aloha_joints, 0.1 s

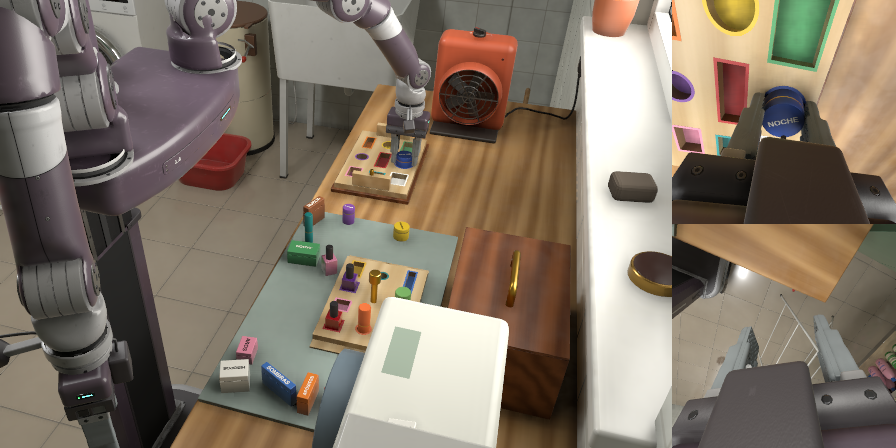R joints 58 33 20 114 0 13 -94, 234 -468 1063, 0 0 -100, 57 -82 0, 60. L joints 46 69 39 36 0 37 45, 387 532 893, -1 -1 -100, 100 2 -1, 40. Torso joints 919. Base. Camera 635 -853 1722, -23 77 -60, 95 30 1
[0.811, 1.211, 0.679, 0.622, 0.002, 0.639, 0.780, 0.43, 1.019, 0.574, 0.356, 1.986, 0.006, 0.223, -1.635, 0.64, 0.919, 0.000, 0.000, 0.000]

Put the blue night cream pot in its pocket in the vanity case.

[0.811, 1.210, 0.680, 0.623, 0.001, 0.639, 0.780, 0.32, 1.019, 0.574, 0.356, 1.986, 0.005, 0.223, -1.635, 0.64, 0.919, 0.000, 0.000, 0.000]
